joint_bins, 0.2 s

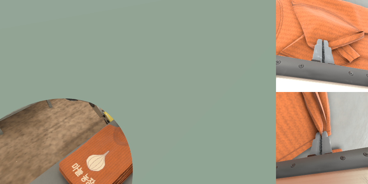R joints 115 50 -124 100 -110 50 -29, 582 -260 27, 61 0 -79, 79 0 61, 3. L joints 119 70 -122 137 -131 65 78, 443 248 39, 69 0 -72, 0 -100 0, 3. Torso joints 240. Base. Camera 1026 -763 750, -58 60 -56, 75 66 -8

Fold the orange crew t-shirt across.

128 128 128 128 128 128 128 8 132 129 131 129 145 133 121 7 128 128 128 128
